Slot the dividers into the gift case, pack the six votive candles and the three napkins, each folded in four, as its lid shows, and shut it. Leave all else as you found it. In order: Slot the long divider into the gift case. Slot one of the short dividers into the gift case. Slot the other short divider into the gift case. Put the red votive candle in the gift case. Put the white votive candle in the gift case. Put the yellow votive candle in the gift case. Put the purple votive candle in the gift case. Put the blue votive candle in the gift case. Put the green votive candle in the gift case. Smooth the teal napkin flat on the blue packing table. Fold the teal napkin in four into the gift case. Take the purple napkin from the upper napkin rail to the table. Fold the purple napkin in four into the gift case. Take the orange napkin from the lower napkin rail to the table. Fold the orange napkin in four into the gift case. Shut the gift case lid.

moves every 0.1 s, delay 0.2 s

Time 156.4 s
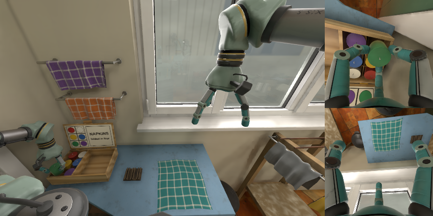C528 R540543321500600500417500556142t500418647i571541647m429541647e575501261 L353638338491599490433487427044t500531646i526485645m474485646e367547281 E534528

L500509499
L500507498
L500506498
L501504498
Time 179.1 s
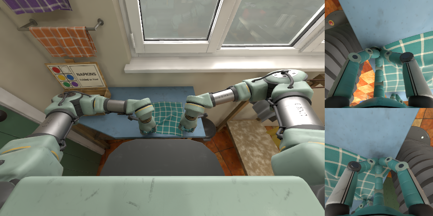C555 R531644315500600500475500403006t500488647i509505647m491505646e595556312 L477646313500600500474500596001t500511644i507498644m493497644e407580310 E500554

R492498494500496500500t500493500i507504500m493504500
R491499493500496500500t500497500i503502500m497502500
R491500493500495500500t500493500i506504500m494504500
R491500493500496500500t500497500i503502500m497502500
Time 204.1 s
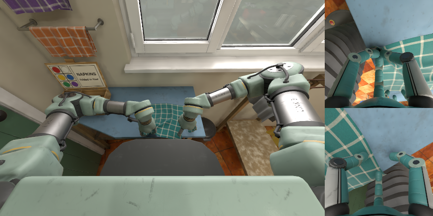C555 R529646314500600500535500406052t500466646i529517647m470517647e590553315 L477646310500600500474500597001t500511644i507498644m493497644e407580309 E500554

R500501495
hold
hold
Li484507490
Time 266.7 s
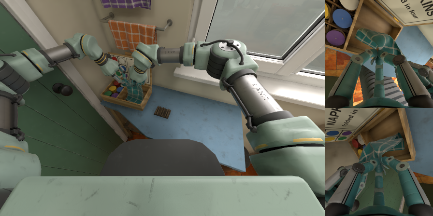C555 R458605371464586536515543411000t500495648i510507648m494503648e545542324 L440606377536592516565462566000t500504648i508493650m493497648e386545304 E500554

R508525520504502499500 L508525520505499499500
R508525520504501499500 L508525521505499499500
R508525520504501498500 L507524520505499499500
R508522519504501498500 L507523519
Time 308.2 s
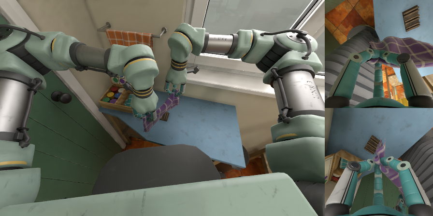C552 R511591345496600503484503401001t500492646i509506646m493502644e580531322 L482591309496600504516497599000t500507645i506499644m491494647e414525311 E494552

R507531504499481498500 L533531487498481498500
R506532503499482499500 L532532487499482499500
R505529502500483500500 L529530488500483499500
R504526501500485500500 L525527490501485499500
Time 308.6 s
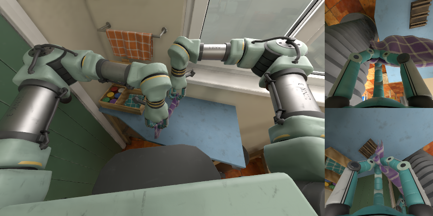C552 R514602347500600500508500400001t500492646i509506646m493502644e580536323 L493602305499600500492500600000t500507645i506500644m492493646e425539316 E494552

R503520500501488500500 L519520492501488499500
R502514500501492500500 L514514493501492500500
R501508499500495500500 L508508496500495500500
hold
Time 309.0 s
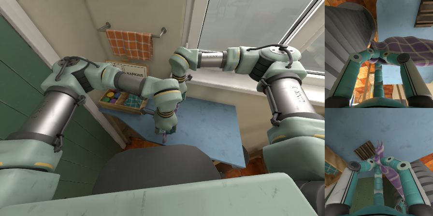C552 R515610347500600500522500402001t500492646i509506646m493502644e580540323 L500610302500600500478500598000t500507645i507500644m492493646e433546317 E494552

hold
hold
hold
L499498498
hold
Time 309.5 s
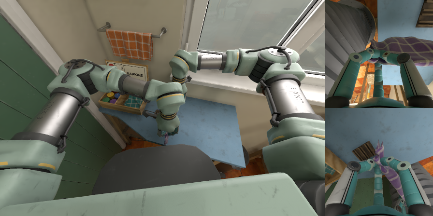C552 R515611348499600500524500403001t500492646i509506646m493502644e580541323 L502611302500600500476500597000t500507645i507500644m492494646e434547318 E494552

hold
hold
L499499499
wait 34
R500501498 L500502498
R502505498 L502505498
R505511497 L505512497
R508517497 L508517496
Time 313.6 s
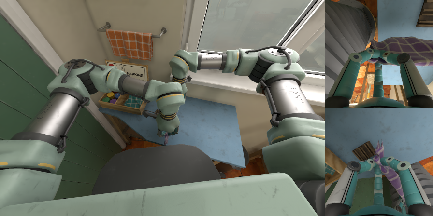C552 R515611347499600500524500403001t500492646i509506646m493502644e581541323 L502612302500600500476500597000t500507645i507500644m492494646e434548318 E494552

R513522495 L513522495
R517525494 L517525493
R521525492 L521525492
R524525492 L524525491
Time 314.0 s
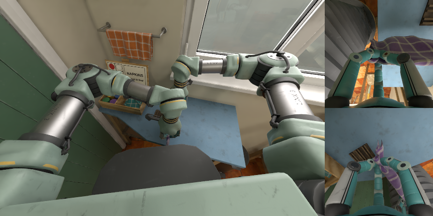C552 R519617347499600500524500403001t500492646i509506646m493502644e584545322 L505618301499600500476500597000t500507645i507500644m492494646e438552318 E494552

R526524491 L526524491
R527524491 L526524491
R526525491 L526524491
R526525491 L525525491
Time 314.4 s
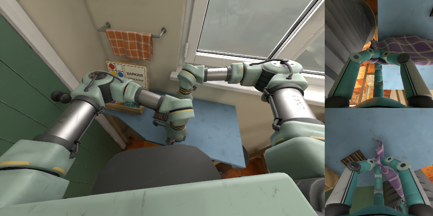C552 R526626344499600500524500403001t500492646i509506646m493502644e590550319 L513626299499600500476500597000t500507645i507500644m492494646e446558317 E494552

R525526491 L525526491
R525525491 L525526491
R525526491 L525526491
R525525492 L525525491
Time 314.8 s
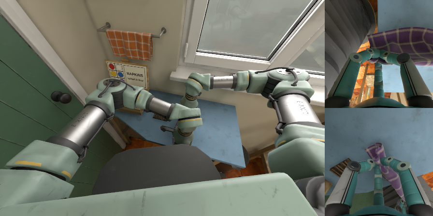C552 R534634342499600500524500403001t500492646i509506646m493502644e596554315 L521634296499600500476500597000t500507645i507500644m492494646e455565315 E494552

R523524492 L523523492
R520520493 L520520493
R515515494 L515516494
R511510496 L510511495
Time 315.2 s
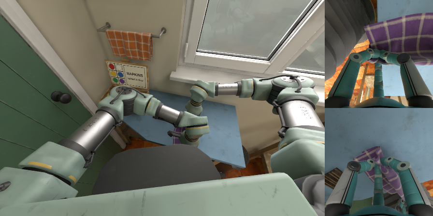C552 R542642340499600500524500403001t500492646i509506646m493502644e601558311 L528642294499600500476500597000t500507645i507500644m492494646e462570312 E494552

R506506497 L506506497
hold
Ri491494495
hold
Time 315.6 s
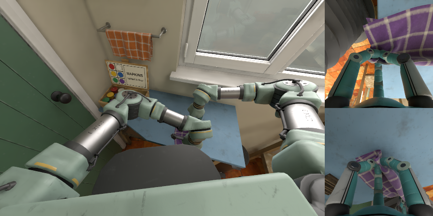C552 R545645339499600500524500403001t500492646i509506646m493502644e603560310 L531645293500600500476500597000t500507645i507500643m492494646e465573311 E494552

hold
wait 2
R501498498 L502499498
R504498497 L504499497
R509498496 L509499496
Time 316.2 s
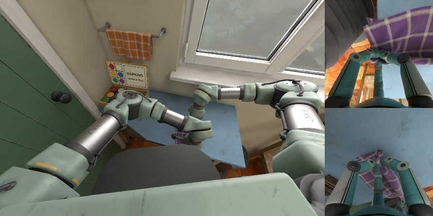C552 R545645339499600500524500403001t500492646i508506646m493502644e604560310 L531645293500600500476500597000t500507645i507500643m492494646e465573311 E494552

R513498495 L513499494
R516499495 L516499493
R518499494 L517499493
R518499494 L518498493
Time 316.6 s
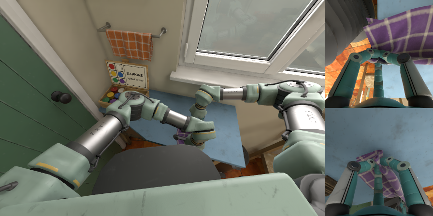C552 R548645338499600500524500403001t500492646i508506646m493502644e605560308 L534645292500600500476500597000t500507645i507500643m492494646e468573310 E494552

R518499494 L517498494
R515498495 L515498494
R511498496 L511499495
R506498497
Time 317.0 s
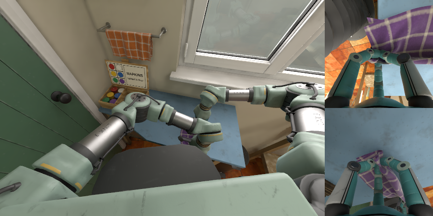C552 R554645337499600500524500403001t500492646i508506646m493502644e610559304 L540645290499600500476500597000t500507645i507500643m492494646e474573308 E494552

hold
hold
hold
hold
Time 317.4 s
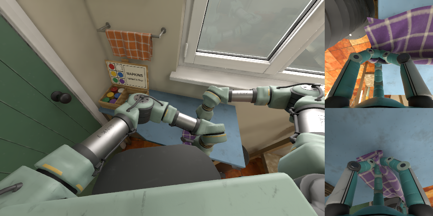C552 R556645336499600500524500403001t500492646i508506646m493502644e612559303 L542645290500600500476500597000t500507645i507500643m492494646e476573307 E494552

Rt500504498i494496497m504500499 Lt500491495i488504494m514510490
Rt500498500i499499499m499503501 Lt500499499i497498500m504504497
Rt500495501i503501501m496504502 L500499499t500505501i504494503m497500500
R500498499t500495501m495505502 Lt500506501i505493503m496500500
Ri503501501 Li505493502
Rt500496500i504502500m496503501 Lt500505500i505496501m496498500
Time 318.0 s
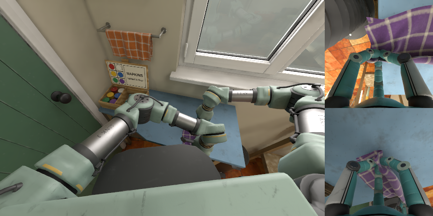C552 R556645336499600500524500403006t500489646i510506646m491505646e612559303 L542645290500600500476500597004t500511646i508497645m491494646e476573307 E494552

L500498499t500503500
Rm498501500 Li502500500
hold
Rt500497500i503501500m497501500 Lt500503500i502499500m498498500
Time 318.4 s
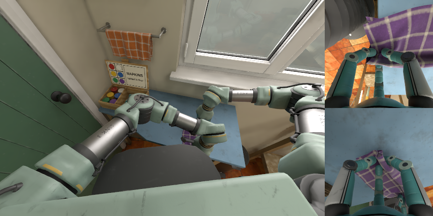C552 R556645336499600500524500403015t500484647i513508646m487508647e612559303 L542645290500600500476500597016t500516646i514492647m487492646e476573307 E494552

R500498499i502501500
Rt500498500m498501500 Lt500502500i502499500
hold
Rt500497500i503502500m497502500 Lt500503500i503498500m497499500
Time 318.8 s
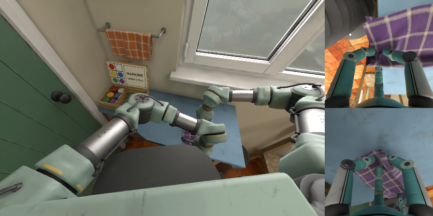C552 R556645336499600500524500403021t500481646i516509646m484509647e612558303 L542645290500600500476500597021t500519646i516491647m485491646e476573307 E494552

R500498498 L500498498
Rt500498500 Lt500502500i502499500
hold
Rt500497500i502501500m498501500 Lt500503500i503499500m497498500
Ri502501500
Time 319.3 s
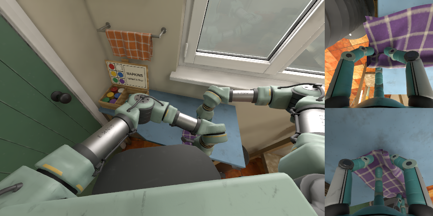C552 R556645336499600500524500403027t500479646i518511646m481511647e612558303 L543645290500600500476500597026t500521646i518489647m482490646e476573307 E494552

R500499499t500498500i502501500 L500498499t500502500i502499500
hold
Rt500498500i503502500m497502500 Lt500502500i502498500m498499500
R500498499
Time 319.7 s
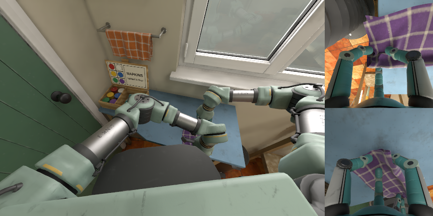C552 R556645336499600500524500403031t500476646i520512647m480511647e612558303 L543645290500600500476500597032t500524646i521488647m479488646e476573307 E494552

Rt500498500
hold
R499497499t500498500i501501500m498501500 L500498499t500502500i502499500m498499500
R500495498m499501500 L500495499
R501491498t500497500i502501500m498501500 L501492498t500503500i503499500m497498500
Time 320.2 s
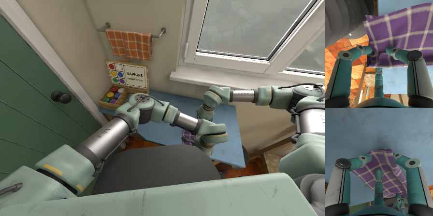C552 R557645336499600500524500403037t500474647i523513647m477513647e612558302 L543645290500600500476500597036t500526646i522487647m478487646e476573307 E494552

R502486498i502501500 L502486498i502499500e501499500
R503482498t500497500i503501500m497502500 L503482497t500503500i503499500m497498500e501502499
R503479497i502501500m498501500 L504479498i502499500e500505498
R504477496t500497500i503502500m497502500 L503478498t500503500i503498500m497499500e500508497
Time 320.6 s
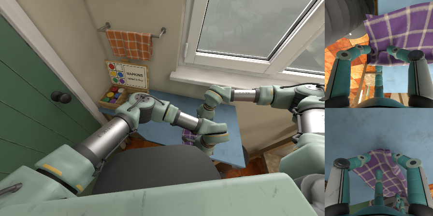C552 R557642336499600500524500403042t500471647i525515647m475514647e613557302 L544642289500600500476500597042t500529646i525486647m475485646e477572307 E494552

R505478494501500501500 L499478499501502499500e496505500
R507480489501501502500t500497500i503502500m497502500 L494479501501505497500t500503500i503498500m497499500
R510483481502501506500 L484482504501509494500
R513485474502502509500t500497500i503501500m497501500 L475485508502513491500t500503500i503499500m497498500
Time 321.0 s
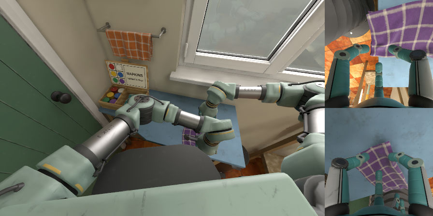C552 R558637335499600500524501403048t500468647i528516647m472516647e615554300 L545637289500600500476500597048t500532646i528484647m472484646e477574306 E494552

R516488467503502511500i502501500m498501500 L466488510502517489500i502499500
R517490463503502513500t500497500i503502500m497502500 L462489512503519488500t500503500i503498500m497498500
R517491461503502513500 L460489512503520488500
R517491461503502514500t500497500i503502500m497502500 L459490513503520487500t500503500i503498500m498498500
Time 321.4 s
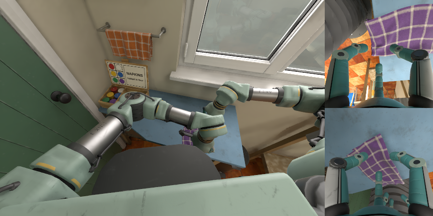C552 R563632327490599503522505403055t500464647i531518647m469518647e626552287 L537632292510600501491500600055t500535646i531482647m469482646e462573311 E494552

R518491460503502514500 L459490513502521487500
R518492461503503514500t500498500i502501500 L458491513502521487500t500503500m498499500
R517492462503503513500 L460490513502520487500
R515492464503502513500t500499500 L463491511503518488500t500501500
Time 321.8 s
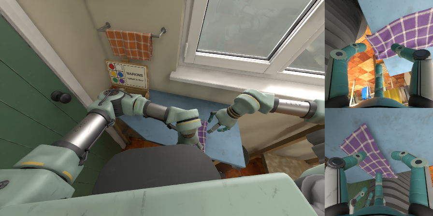C552 R568629316476597507519512402062t500461647i534520647m466520647e636551267 L526629296523597501512496599062t500539646i534480647m467480646e441574314 E494552

R512493470503502510500 L470493509502515490500
R509495478502501508500 L477494507502511493500
R506497487 L486496504501507496500
R503498494
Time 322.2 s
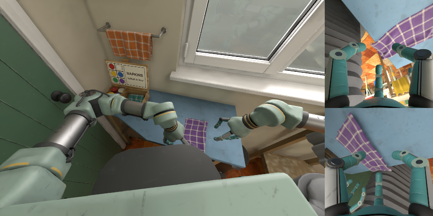C552 R573627306464593511514517403063t500460647i534520647m466520647e640549250 L515626300535594497530491595064t500540646i534480647m465480646e424574312 E494552

hold
hold
hold
hold
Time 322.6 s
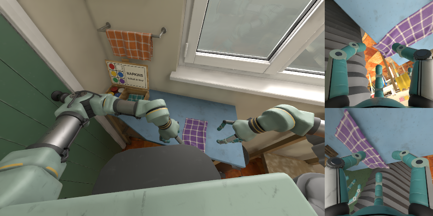C552 R574627304461591511514518403063t500460647i534520647m466520647e640548248 L513626301537593496534490593064t500540646i534480647m465480646e421574312 E494552

hold
hold
L499499499
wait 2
R497500495501501502500 L499501498500501498500
R494501491502501504500 L500504496501503495500
R490505483504501508500 L501508494502505490500
R486507477505501511500 L502511492502508486500
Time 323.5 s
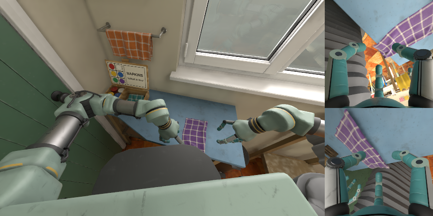C552 R573627303460591512513518403063t500460647i534520647m466520647e641548247 L513626301538592496534490593064t500540646i534480647m465480646e421575311 E494552

R483510472507501515500 L503514490503509482500
R482510471507502516500 L503515490503510481500
R486507477506502512500 L502511492503507485500
L501506495
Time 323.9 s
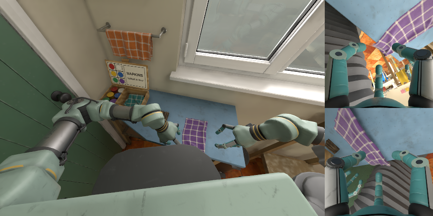C552 R570629298452586516511524403063t500460647i534520647m466520647e641547242 L514629299548588495539484591064t500540646i534480647m465480646e416581307 E494552

R496500494e500494502 L501502498501502496500e496507494
Re499493507
Re500491510 Le500501499
L499499499
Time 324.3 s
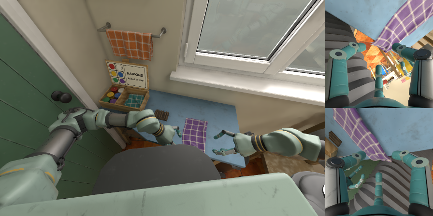C552 R567631293443580521506530405063t500460647i535520647m466520647e641546238 L515632298559581494542476588064t500540646i534480647m465480646e411588303 E494552

Re499493510 Le500501500
hold
Re499492510 Le501501500
hold
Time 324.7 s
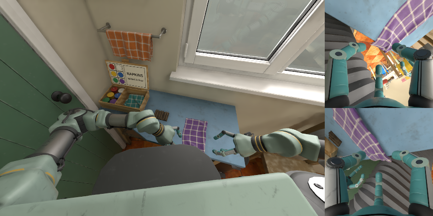C552 R566631293443580521506530405063t500460647i535520647m466520647e641543241 L515632298559581493542476587064t500540646i534480647m465480646e410588302 E494552

Re499493509
Re499493509
hold
Re498493511
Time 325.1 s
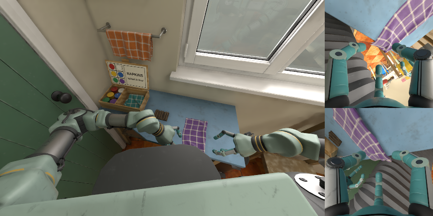C552 R566631293443580521506530405063t500460647i535520647m466520647e641540243 L515632297559581493542477587064t500540646i534480647m465480646e410589302 E494552

hold
Re498493511
Re498493511
hold
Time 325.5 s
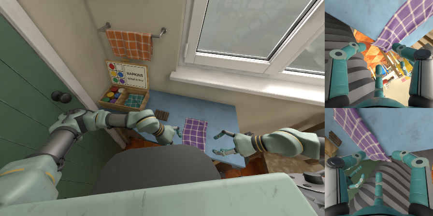C552 R566631293443580521506529405063t500460647i535520647m466520647e640538246 L515632297559581493542476587064t500540646i534480647m465480646e410588302 E494552

Re498492511
Re498492511
R498500497500500501500t500501500i499500500e497493513 L499500498500500499500
R492503489502500506500e498497511 L501504496501503493500
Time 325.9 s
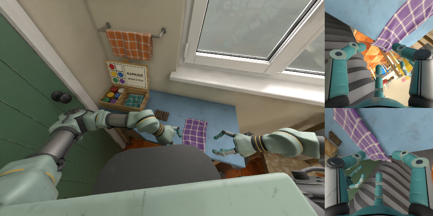C552 R566631293443580521506530405063t500460647i535520647m466520647e640536248 L515632297559581493542476587064t500540646i534480647m465480646e410589302 E494552

R486507480505501511500e498502513 L503511493502507487500
R482511473507502514500e499511515 L504516491503509483500
R481514471507502515500 L505519490503510481500
R482518475506502513500 L505521491503509484500
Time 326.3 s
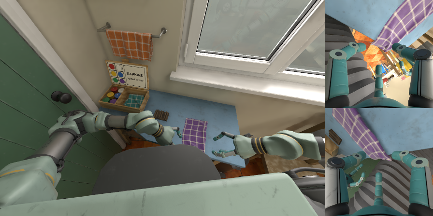C552 R564632290438575523504532405062t500461647i534520647m466520647e639535253 L516634296564576491544473585064t500540646i534480647m465480646e407593298 E494552

R483522481505501510500 L506524493502507487500
R486526488503501507500 L506526494
R489527494 L506527496
R492524498 L505522497501500498500
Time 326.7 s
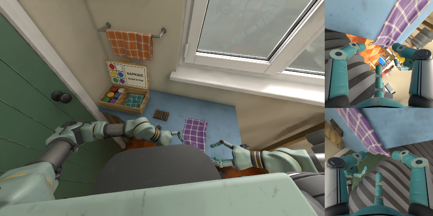C552 R559638283429565529497538408062t500461647i534520647m466520647e640545252 L519641294575565487547463580064t500540646i534480647m465480646e405600291 E494552

R495518500 L503517497e505507497
R496511500 L502509498e503503499
hold
hold
